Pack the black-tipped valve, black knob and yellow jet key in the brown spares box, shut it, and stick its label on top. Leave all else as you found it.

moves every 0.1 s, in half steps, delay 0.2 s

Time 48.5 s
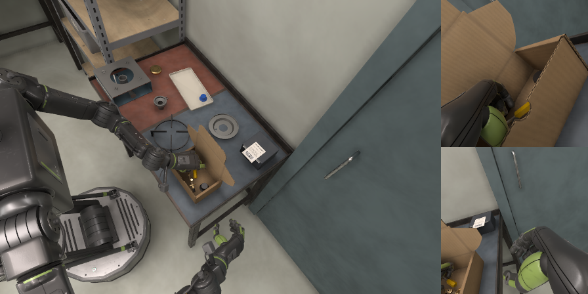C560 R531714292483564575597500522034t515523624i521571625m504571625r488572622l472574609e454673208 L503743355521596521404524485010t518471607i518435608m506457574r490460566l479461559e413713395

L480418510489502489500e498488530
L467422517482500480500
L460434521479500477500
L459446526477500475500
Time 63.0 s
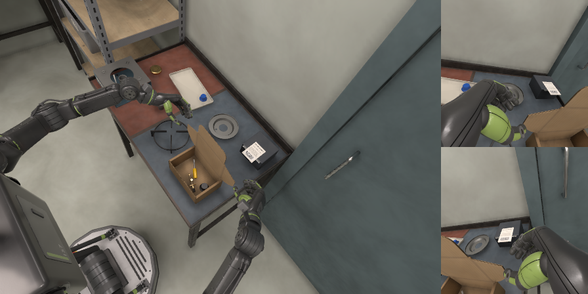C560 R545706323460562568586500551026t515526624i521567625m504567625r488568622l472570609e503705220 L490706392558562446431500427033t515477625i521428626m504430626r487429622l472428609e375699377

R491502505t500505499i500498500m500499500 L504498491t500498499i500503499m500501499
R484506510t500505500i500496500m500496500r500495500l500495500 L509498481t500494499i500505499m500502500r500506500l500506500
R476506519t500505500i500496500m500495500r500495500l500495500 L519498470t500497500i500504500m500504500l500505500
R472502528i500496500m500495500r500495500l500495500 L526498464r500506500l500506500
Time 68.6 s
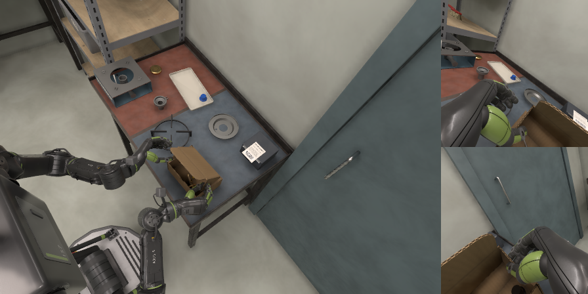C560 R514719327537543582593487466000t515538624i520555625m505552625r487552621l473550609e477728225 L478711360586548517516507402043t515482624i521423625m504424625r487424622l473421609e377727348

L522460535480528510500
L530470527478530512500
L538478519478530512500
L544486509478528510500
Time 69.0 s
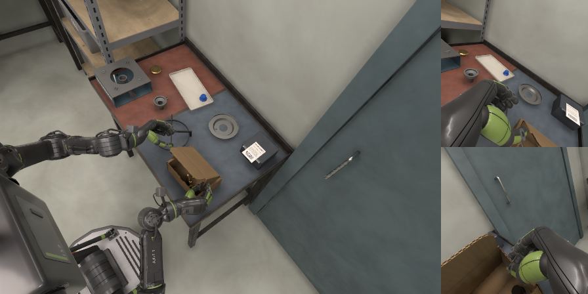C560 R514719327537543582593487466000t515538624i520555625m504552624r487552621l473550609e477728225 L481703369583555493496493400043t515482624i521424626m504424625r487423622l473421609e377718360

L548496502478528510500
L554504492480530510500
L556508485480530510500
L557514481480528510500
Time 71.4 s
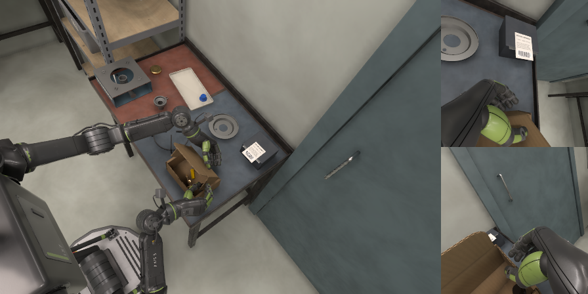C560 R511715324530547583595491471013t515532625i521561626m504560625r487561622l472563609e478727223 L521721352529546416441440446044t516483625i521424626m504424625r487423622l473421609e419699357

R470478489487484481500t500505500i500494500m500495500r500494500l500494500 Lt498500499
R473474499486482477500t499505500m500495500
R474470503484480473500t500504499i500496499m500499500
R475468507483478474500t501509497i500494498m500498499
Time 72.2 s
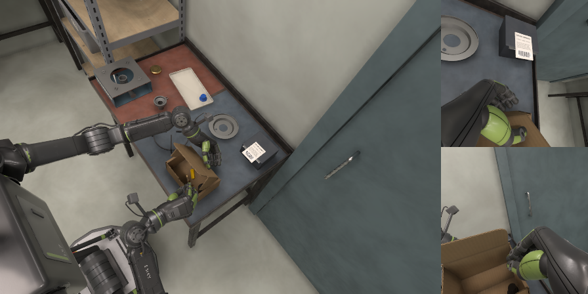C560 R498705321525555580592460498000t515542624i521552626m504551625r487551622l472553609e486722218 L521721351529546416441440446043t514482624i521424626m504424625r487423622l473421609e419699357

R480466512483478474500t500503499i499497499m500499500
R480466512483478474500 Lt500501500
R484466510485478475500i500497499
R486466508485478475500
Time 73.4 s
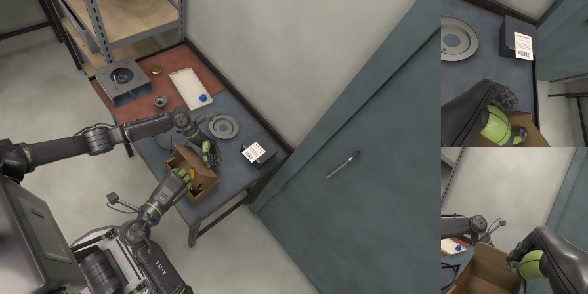C560 R491688326524569568555432549000t515541625i522551626m504550625r487551622l472553609e505702223 L521721351529546416441440446044t515483624i521424626m504424625r487423622l473421609e419699357

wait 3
L497498497t500501499
hold
hold
L498496499
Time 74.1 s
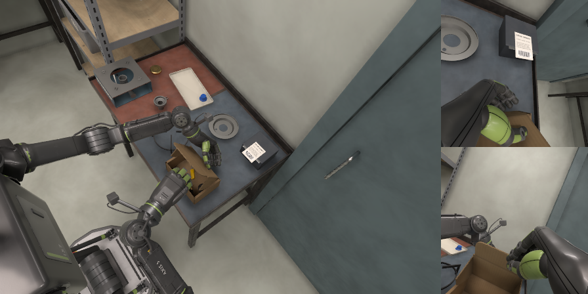C560 R491688326524569568555432549000t515542625i521552626m504550625r487551622l472553609e506702223 L521721351529546416441440446043t515482625i521424626m504424625r487423622l473421609e419699357

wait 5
Lt500500501
hold
hold
hold
Lt499500500
Lt499500499
hold
hold
hold
hold
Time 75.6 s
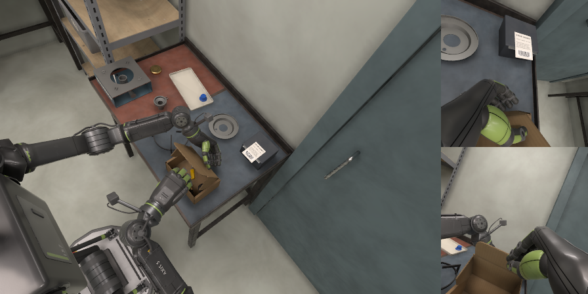C560 R491688326524569568555432549000t515542625i521552626m504550625r487551622l472553609e506702223 L521721351529546416441440446043t515482624i521424626m504424625r487423622l473421609e419699357

hold
hold
hold
Lt500500501
hold
hold
Lt500501500
hold
hold
hold
Lt499501500
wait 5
Lt499501499
hold
R507492511 L498498499498500501500
R519486526500502500500 L496498499497502503500t499501500
R526484534498504501500 L496498499495504505500
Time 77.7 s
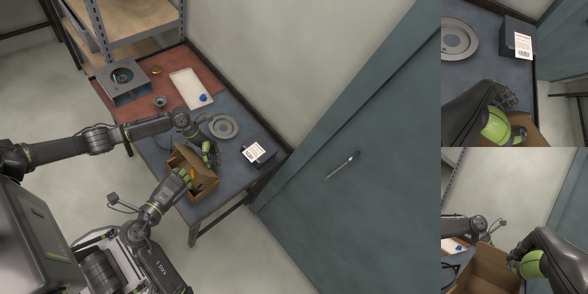C560 R491688326524569568555432549000t515542625i521552626m504550625r487551622l472553609e506702223 L521721351529546416441440447044t515483624i521424626m504424625r487423622l473421609e419699357

R526488534498504501500 L496498499494502508500
R521498525 L495496497494502508500
R514510513 L495496497493502506500
R500518500501502496500 L495496497493502506500
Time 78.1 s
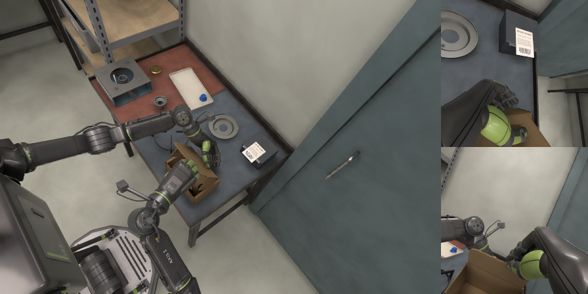C560 R497686334525570567556433548000t515542625i521552626m504550625r487551622l472553609e507700229 L521721351526544414443435450044t515483624i521424626m504424625r487423622l473421609e421697357

R487524491504506491500e488518493 L498496499495502505500
R480528487505508486500t501505498i500495498r500499499l500497500 L498496501497500505500t500501501
R480532487506508484500t501506498i500494498l500496500 L498498501t500500501
R480536487506506484500t501508497i499493498m500498499 L498500501499500498500t501499500
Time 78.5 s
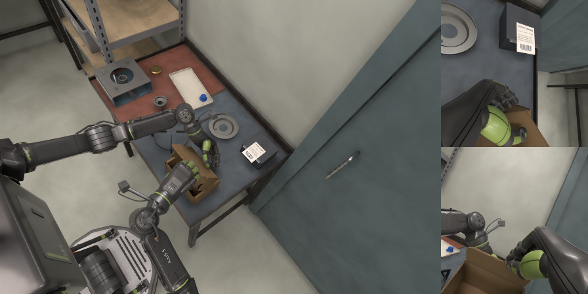C560 R497690333531567567554429546000t515542625i521552626m504550625r487551622l472552609e505703228 L520721351522541412445430454044t514483624i521424626m504424625r487423622l473421609e423695357

R482540488505506486500 L500498500501500498500
R485550490507510481500 L498498499503500497500
R487560491512512476500e461540479 L497500497505500495500
R488568493514514474500e462538481 L495502495505500495500l499503500
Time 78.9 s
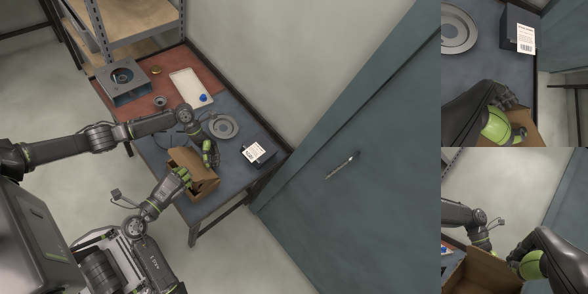C560 R493696330542559569547421540000t515542624i521550626m504550625r487551622l472549609e500709225 L520720351523541412445431453044t515483624i521424626m504424625r488422622l473420609e423695357

R488568495516514473500e461536486 L494502493505500495500l498504500
R489558497514512475500 L494500493505500495500
R494546500511510480500 L494500493505500495500r499502500
R499540502510508483500 L492500494503498495500
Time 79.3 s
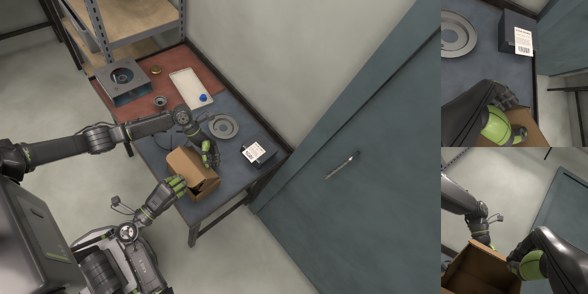C560 R491707328557544569534410528000t514542624i521550625m504551625r487550621l472549609e492718221 L520721351525544413442435451044t515483624i521424626m504424625r488422622l474420609e421697357

R501540504510508485500 L495500495503498495500l498502501
R504536507508506490500 L495500495505500495500l498502501
R506530509 L495500495505500495500
R508526508 L495500495505500495500r500501499
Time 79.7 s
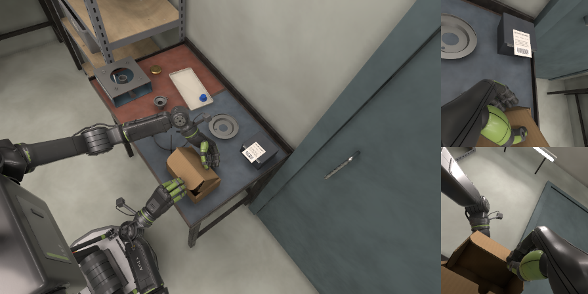C560 R491716329568528568521404518000t514542624i521550625m504552626r487550621l472549609e486722222 L519721350527546415439440448044t515483624i521424626m504424625r487424622l472421609e418700357

R508524508t502507498i500497499l500503500 L495502495505500495500
R507516511492500508500t502508498l500504500 L494502493507500494500
R506506515483500521500t502509497i500496498e505496509 L494502493506500492500r501500500l499501500
R504498515478500527500e507494511 L494502493508500492500
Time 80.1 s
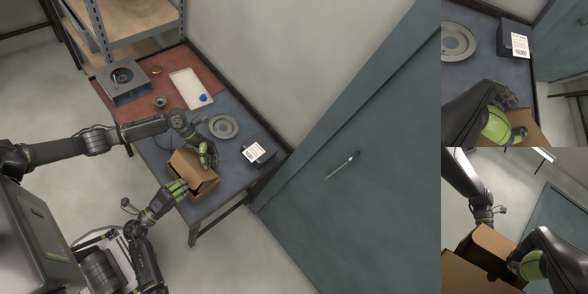C560 R493722331568528567521404519000t514542624i521550625m504551625r487550621l472550609e485723224 L519721350529548417436445446044t516483624i521424626m504424625r487424621l472422610e416702357

R502496516476500527500e506496513 L494504491508500492500t497501501
R499498511482498519500t502508498i499498499 L494504491507500494500r500499501e486510504
R499498504t502508498 L497504495503500497500
Rt501504499i500501500m500501501r500501500 Lt495503500l500500499
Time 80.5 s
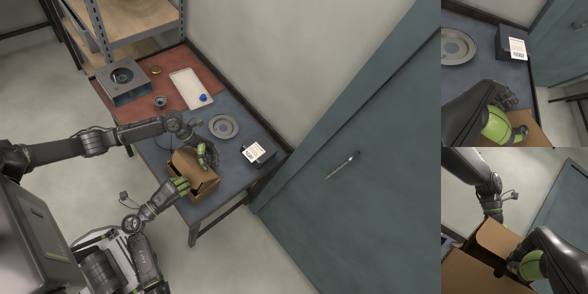C560 R493724334561551561539414533000t514541624i521549625m504549624r487550621l472552609e486722226 L518721349533550420433453443042t518481624i521424626m504424625r488424621l472422610e413705357

Rt501504499 Lt494503500
Rt501503498i501501500 Lt493503499
Ri501502500 Ll500499500
Lt493503499
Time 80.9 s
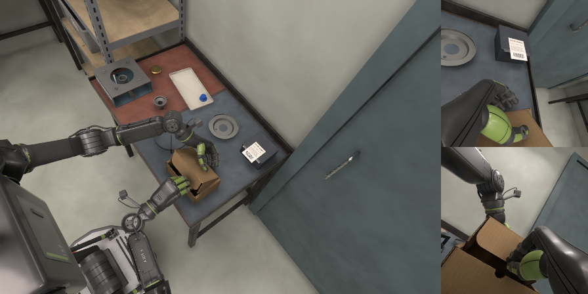C560 R493724334560553560540415534000t514540625i521549625m504549625r487551621l472553609e486722226 L518721349533550420432454443042t518481625i521424626m504424625r488423622l472422609e412705358

Rt501505499i500501500m500501500 Lt492503500
Rt501506499
Lt492504500
Rt501505498i500502500 Lt492504500
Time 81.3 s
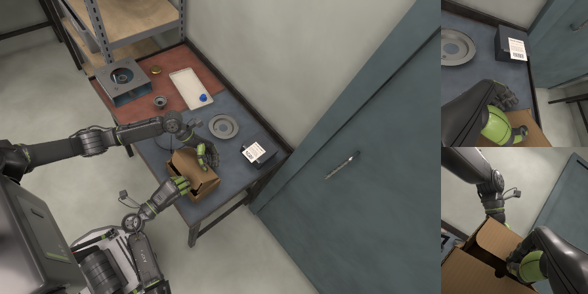C560 R493724334560553560540415534000t514540624i521548625m504549625r487551621l472553609e486722226 L518721349533550420432454443043t517482624i521424626m504424625r488423622l472421609e412705358

Rt501504499
Lt491504500
Rt501505498
Rt501504498 Lt491504499
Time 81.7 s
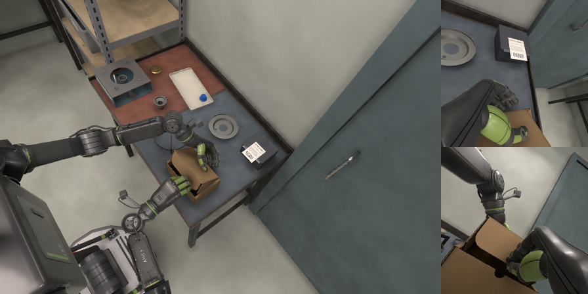C560 R493724334560553560540415534000t514540625i521548625m504549624r487551621l472553609e486722226 L518721349533550420433454443043t516482624i521424626m504424625r488423622l472421609e412705358

Ri501502500
Rt501505498
L495504497
R500500500497498503500 L495506497505498495500
R502506501493496506500 L494508500511496489500
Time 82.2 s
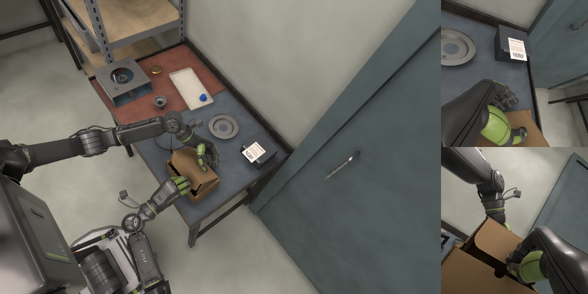C560 R493724334560553560540415534000t514540624i522548625m504549624r487551621l472553609e486722226 L518721349533550420433454443044t515483624i521424626m504424625r488423622l472421609e412705358

R502508499494496508500 L491510498515496486500
R499508496495498505500 L491510496517498485500t493501500
R495508495t500505499m500500501 L490512494517500485500
R492508494498500501500 L490514494515500486500t493499500
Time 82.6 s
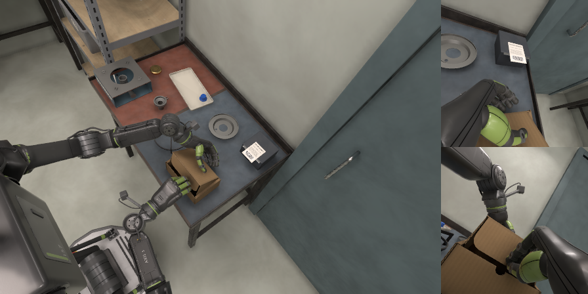C560 R494725334556557560543418538000t514540624i522548625m504549624r487551621l472553609e487721226 L518721349539552424431462438047t514486624i521424626m504424625r488423622l472421609e409708357

R489502490i501503500 L493516496513500488500t493498500
R486496485t501508497i500500499m500500499 L493516496513502488500t493497499
R480486480t502513495i499497498m500498498r500499500 L495516495513502488500t494496499
R473480476t502517494i499495497m500497498 L493514496511500489500t494495499
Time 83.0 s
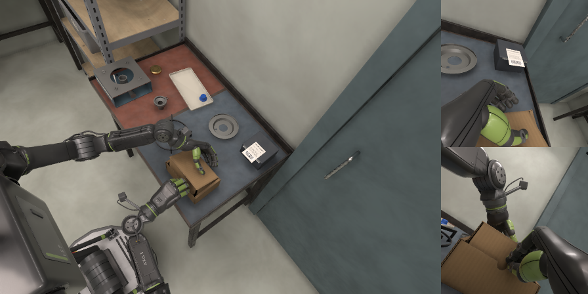C560 R492727332555559559544419539000t513540624i522548625m504549625r487551621l472553609e486722224 L517723349545555430428476435048t514487625i521424626m504424625r488423622l472421609e404712356

R476480480t503517494i499494497m500496499r501499500 L493510498510500489500t495495499
R487482489t503517494i499494497r501499500 L496512499508500492500t496494499
R492486494t503512496i499496498m501497499 L498512499507500494500
R495486495t503508498i499499499m501498499 L498512499507500494500t496494499
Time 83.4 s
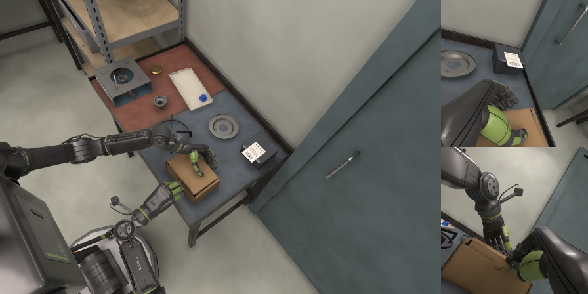C560 R487723328555559559544419539000t513543623i522548625m504550625r487550621l472553609e485723222 L516725348549556433426487434046t513485625i521424626m504424625r488423622l472421609e400716355

R495490495t502504499i499501500m500499499r499501500 L498506501507500494500
Rt501501500i500503501m499500500 L498504501t497495499
Lt497495499
R500498500
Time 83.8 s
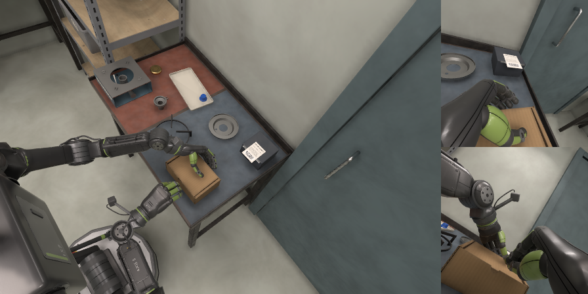C560 R486721327555559559544419539000t513542624i521548625m504550625r488549621l472553609e485723222 L516727348551557436425493434045t513484624i521424626m504424625r488423622l472421609e399717354

Rm501500500 Lt498495500
hold
Rt501502499i500501500m501499499
hold
Lt498496499
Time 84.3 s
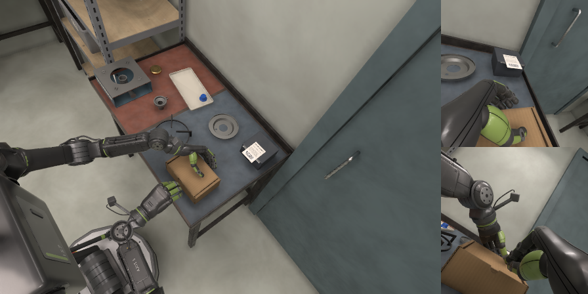C560 R486721327555559559544419540000t513541624i522550625m504551626r487550621l472553609e485723222 L516727348552557436425493434043t514482624i521424626m504424625r488423622l472421609e399717354

Rt501503499i500501500
Rt501504499
hold
hold
Rt501503499 Lt498498500
hold
Ri501502500
hold
Lt497499500
hold
Ri500502500
hold
Lt497500500
hold
hold
hold
Lt497500499
hold
hold
Lt497501500
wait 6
Ri501503501 Lt497501500
hold
Ri501502500
Rt500502499
Lt497502501
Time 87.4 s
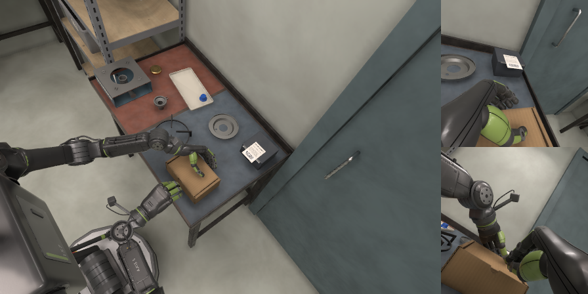C560 R486721327555559559544419539000t513541624i522550625m504550625r487550621l472553609e485723222 L516727348552557436425493434043t515482624i521424626m504424625r488423622l472421609e399717354

Rt500503499i500502500
Ri500502500
R502492499t500502499i501505501m499500500r500502500l500502500e507494504 L498496499
R506480500t500494500i502510502m499507501r500508501l500507500e512492507 L496482501502498499500
R521474507t500485500i501519501m500512501r500516501l500513500e517488510 L492472508507498496500t498502499
R543478522500502500500t501482500i500519500m500516500r501512500l500516500e523482515 L480472520516496491500t501500500
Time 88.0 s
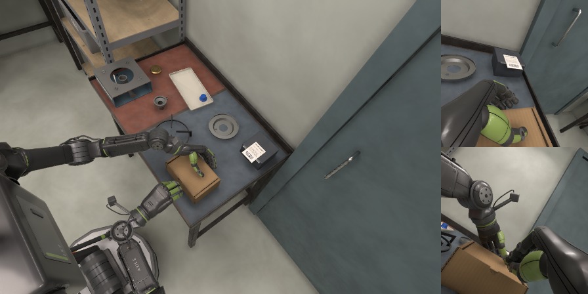C560 R487720327555559559544419539000t513541624i522549625m504551625r487551621l472554609e485723222 L516726348552557436426493434044t513483625i521424626m504424625r488423622l472421609e399717354

R566484536t501487500i500514499r501508499e529476521 L473478530524494487500t502499500
R578488545498502499500t501494500i499507499m500508499r500506500l501507500e532474525 L469482537527494486500t502499500
R585492547m500503500e530474527 L467484540529492484500
R588492549498502501500t501500500e527472530 L465482540529492484500
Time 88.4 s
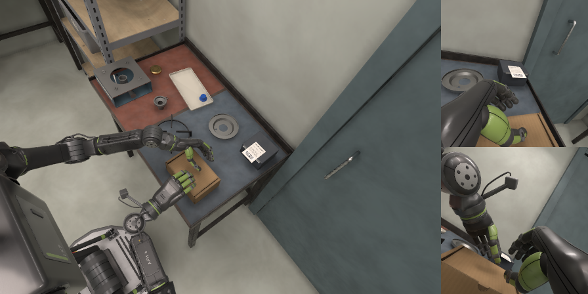C560 R498716333556559558544419539029t514524624i523569626m504567625r488566621l472570609e490719225 L512722354558561446428507431044t514484625i521424626m504424625r488423622l472421609e394717356

R587492547497504503500i499500500e525470533 L467482538529494484500
R585492547495504503500e523470537 L468484536527494484500
R586494549495502503500t500501501i499499500e521470540 L473488530522494488500
R586496549493502504500e520468544 L480490520516496491500
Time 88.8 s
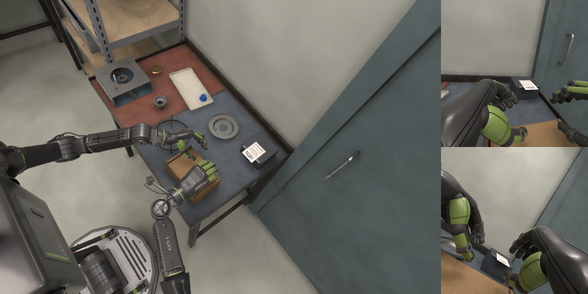C560 R518715344557561555546421540032t515523624i522570626m504569625r487569622l473572610e496713232 L506718364568563463434531431044t514483625i521424626m504424625r488423622l472421609e385719357

R588498549491502506500e519464549 L489492511511498495500
R588500549490502509500e516460552 L495496503
R583502546490502509500e511460555
R574508542491502506500e502464555
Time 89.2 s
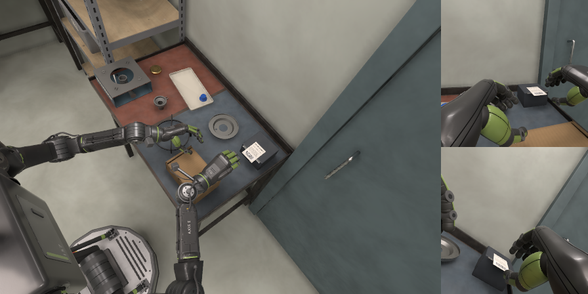C560 R538716354555567550550426544030t515524625i521569626m504569625r487569622l473572610e501705241 L502717368573563472438542434044t514483625i521424626m504424625r488423622l472421609e379720357

R557514534493500504500
R535518524497500503500
R516516512
R505508503
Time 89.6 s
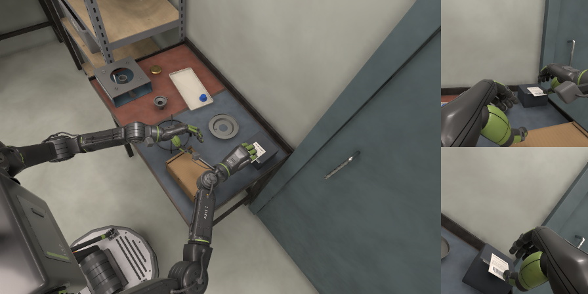C560 R552718362552573546554431548030t515524625i521569626m504569625r487569622l473572610e502698252 L502717369573563472438542434044t514483625i521424626m504424625r488423622l472421609e379720357

hold
hold
hold
hold
hold
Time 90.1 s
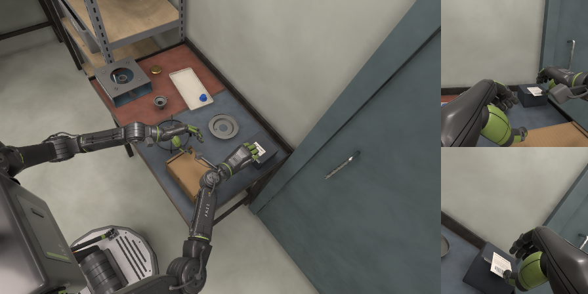C560 R554721364551573545555432548030t515524625i521569626m504569625r487569622l473572610e501698255 L502717369573563472438542434044t514483625i521424626m504424625r488423622l472421609e379720357

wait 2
R505510495500502500500
R509524494t500502500i500499500r500497500l500497500
R509536495500502500500t501506499i500497500m500499500
R510538499t500506500i500495500m500495500r500495500l500496500
R512526505t500505500i500494500r500495500l500495500
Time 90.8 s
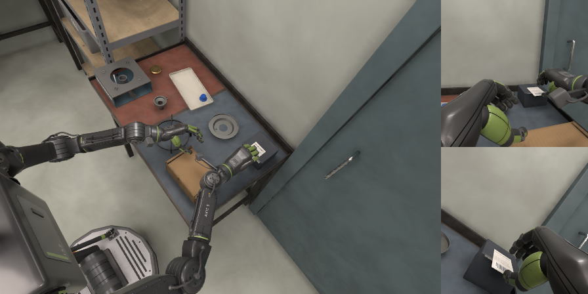C560 R555724363552573545555432548030t515524625i521569626m504569625r487569622l473571610e500699255 L502717369573563472438542434044t514483625i521424626m504424625r488423622l472421609e379720357

R513508509t500504500i500494500m500495500r500495500l500495500
Rt500504500i500494500m500495500r500494500l500494500
R502496499t500504500i500494500m500495500r500494500l500494500
R499496498t500504500i500494500m500495500r500494500l500494500
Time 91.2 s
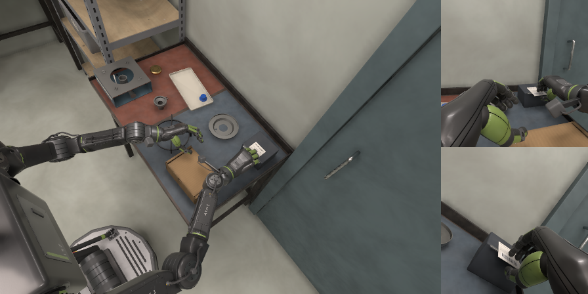C560 R558730365552573545555432548018t515531625i521563626m504564625r487563622l473565610e498700259 L502717369573563472438542434044t514483625i521424626m504424625r488423622l472421609e379720357

Rt500505500i500494500m500495500r500494500l500494500
R499496498t500505500i500493500m500495500r500494500l500494500
Rt500505500i500498499m500495500l500495500
Rt500502500m500495500
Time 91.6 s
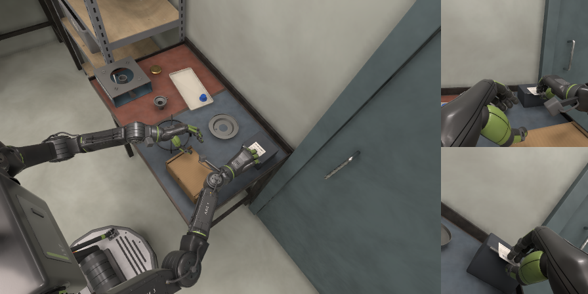C560 R558730365552573545555432548007t515535625i521556626m504558625r487555622l472558610e497699259 L502717368573563472438542434044t514483625i521424626m504424625r488423622l472421609e379720357

Rt500506498i500494498m500499499r500496500l500495499
R499498498t501512496i500492498m500498498
R497486497t501509497i500493499r500498499
R496468493i499494498r501496498
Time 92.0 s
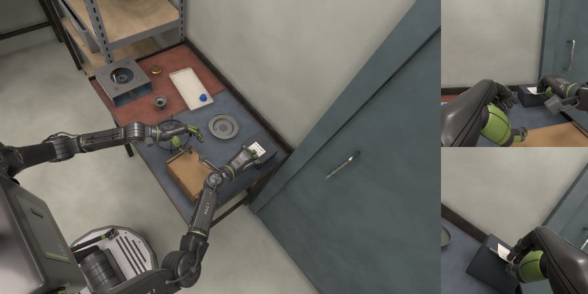C560 R558729365552573545555431548003t515536625i521554626m504554626r487551622l472552609e498699259 L502717369573563472438542434044t514483625i521424626m504424625r488423622l472421609e379720357

R489444489t500507497i499492497r501495498e526480481
R483424484t500508497i499492497m501498499r500499499
R478420481t501509497m501497499r500499500
R470430479501500498500t501510497m500496499
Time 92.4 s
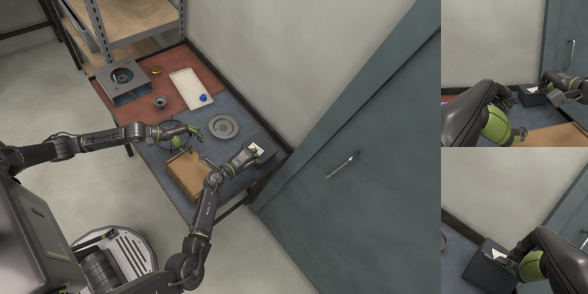C560 R557723364552573545555432547000t515540624i521551626m504554625r488547621l472549609e501697257 L503717369573563472438542434044t514483625i521424626m504424625r488423622l472421609e379720357

R453456478505500495500t501511497i499492497
R431484473510500489500m500496498
R416500471513500486500e485542467
R407506469513498486500e481542470
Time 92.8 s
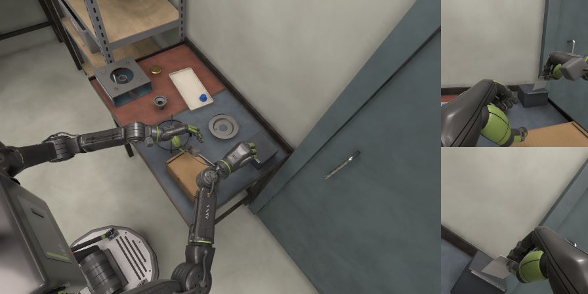C560 R550709360553571546554430546000t515540624i522550626m504553625r488546621l472549609e505696250 L502717369573563472438542434044t514483625i521424626m504424625r488423622l472421609e379720357

R403508470510498489500e477542475
R403508470507498494500e476538482
R403504470502498499500e478530487
R407500469499500502500e479526493
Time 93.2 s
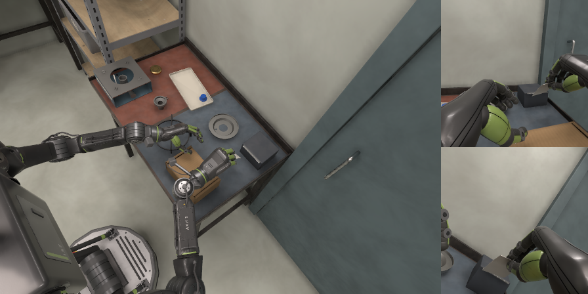C560 R534709355559562551547422541000t515541624i522551626m504553625r488546621l472549609e501705243 L502717368573563472438542434044t514483625i521424626m504424625r488423622l472421609e379720357

R414500473495500503500
R425506477495498503500
R448510483497498503500
R468512488499500502500t502509497i498491496
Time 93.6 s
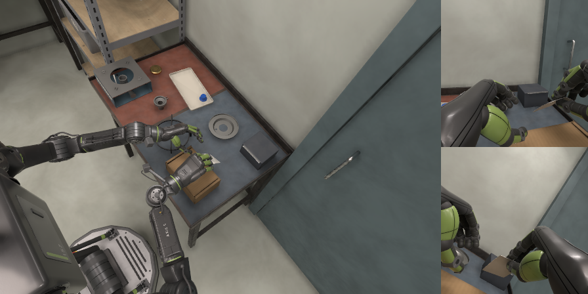C560 R511709348559562552547422541000t515541624i522551626m504553625r488546621l472549609e496711242 L502717368573563472438542434044t514483625i521424626m504424625r488423622l472421609e379720357

R484508494
R495502497
hold
hold
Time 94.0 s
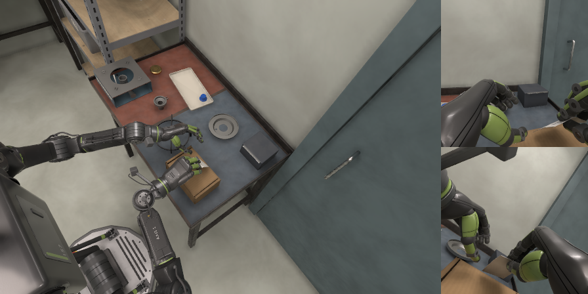C560 R503712346557564551548423542000t515541624i521551625m504553625r488546621l472549609e493715241 L502717369573563472438542434044t514483625i521424626m504424625r488423622l472421609e379720357

hold
R493510496500504500500
R485524492500508500500e485512506 L501498496
R484530488500508500500e484512502 L509500487
